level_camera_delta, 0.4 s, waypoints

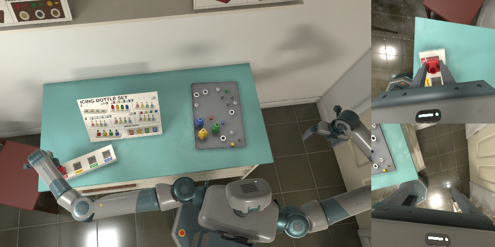R 671 1339 439, 0 100 0, 96 0 -27, 128. L -648 1589 340, 0 100 0, -40 1 92, 39. Base. Camera 1659, 2 93 36, 100 -2 0

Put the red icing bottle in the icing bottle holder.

R500500500500500500500 L500504500500500500461 B500500500
